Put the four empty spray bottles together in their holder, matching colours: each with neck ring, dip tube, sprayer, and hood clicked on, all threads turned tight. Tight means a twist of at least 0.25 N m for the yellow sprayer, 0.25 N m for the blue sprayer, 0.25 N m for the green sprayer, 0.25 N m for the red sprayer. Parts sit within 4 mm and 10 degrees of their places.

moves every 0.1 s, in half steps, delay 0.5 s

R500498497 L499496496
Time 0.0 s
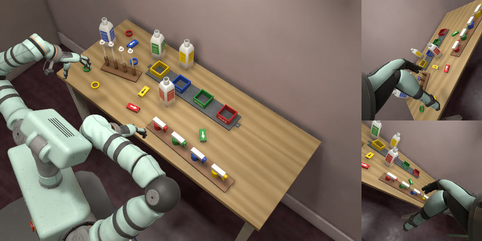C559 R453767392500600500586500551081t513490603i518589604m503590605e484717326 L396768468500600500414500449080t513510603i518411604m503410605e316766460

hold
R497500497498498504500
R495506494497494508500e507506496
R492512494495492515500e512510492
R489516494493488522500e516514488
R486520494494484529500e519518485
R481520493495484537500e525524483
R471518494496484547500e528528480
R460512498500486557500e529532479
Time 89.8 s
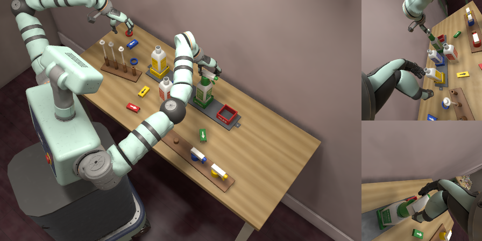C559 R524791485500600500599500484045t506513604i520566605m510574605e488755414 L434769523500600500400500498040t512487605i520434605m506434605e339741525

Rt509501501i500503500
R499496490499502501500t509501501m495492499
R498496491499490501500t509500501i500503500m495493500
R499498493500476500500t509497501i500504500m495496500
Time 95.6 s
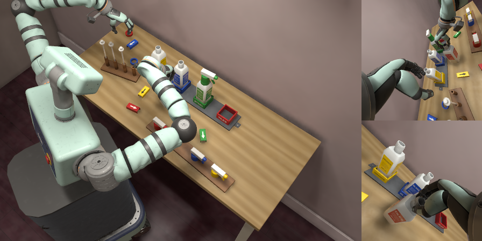C559 R480804486500600500570500572017t513524604i520554605m505553605e498766402 L434769523500600500400500498040t512487605i520434605m506434605e339741525

R525474429500494500500t500512497
R536480414500494500500t500513496i499493498
R543484408499494501500t500515496i499492498m500493497
R550484409497494500500t501517495m500492497
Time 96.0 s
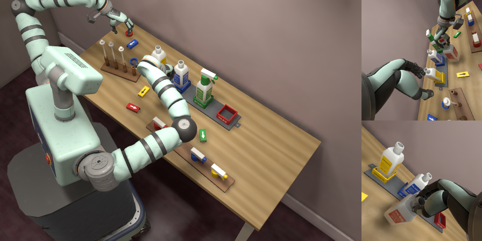C559 R481802486500600500570500572018t513523604i520554606m505553605e498764402 L434769523500600500400500498040t512487605i520434605m506434605e339741525

R561482416497494500500
R572482425499494501500t501516495
R581482441500494500500i499491497e504520424
R591480461500494500500e501522451
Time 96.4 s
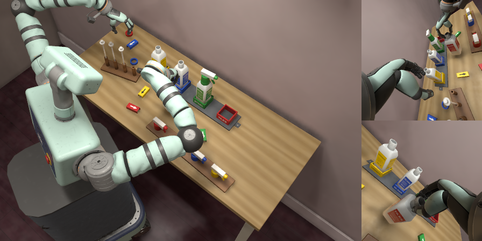C559 R486796473500600501567499574018t513523604i520554605m505553606e504761388 L434769523501600500400501498040t512487605i520434605m506434605e339741525

R597480483500494500500
R600480504499494499500
R599480521499494499500
R594482534500494500500
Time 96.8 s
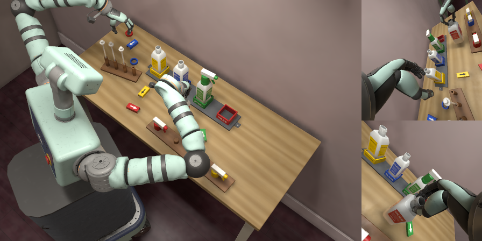C559 R499793455500600500563500578017t513524604i520554606m506553606e508762366 L434769523501600500400501498040t512487605i520434605m506434605e339741525

R588486542501494499500
R581490548500496497500
R565500546500496497500
R545514535502496496500
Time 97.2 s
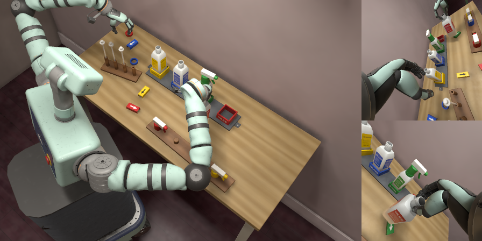C559 R521789450499600500559500581017t513524604i521553605m506553606e508766360 L435769523501600500400501498040t512487605i520434605m506434605e339741525

R527516521
R509506508
Rt501514496i498493498
Rt501511497i499495499m499494498
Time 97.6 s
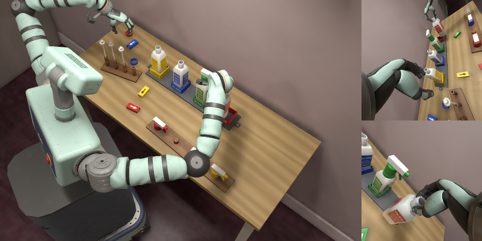C559 R541786459498600499555501583017t513524604i521553605m506553606e508766373 L435769523500600500400500498040t512487605i520434605m506434605e339741525

hold
Ri499494498m500494497
hold
hold
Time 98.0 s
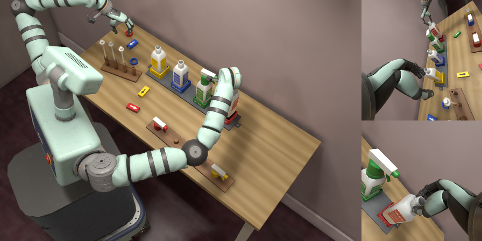C559 R549789465500600500554500584017t513524604i521553605m506553606e507767381 L435769523500600500400500498040t512487605i520434605m506434605e339741525

hold
R497506497503492500500
R499514496504486499500
R500518497
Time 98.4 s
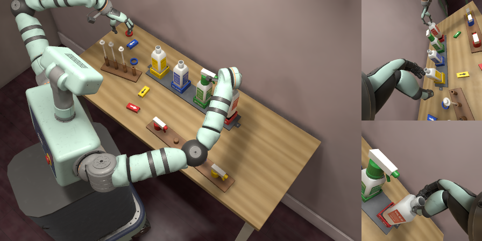C559 R548789465500600500554500584018t513523604i520554606m505553606e507767381 L434769523500600500400500498040t512487605i520434605m506434605e339741525

R500520497
R497528497
R497532497500498500500
R497528497
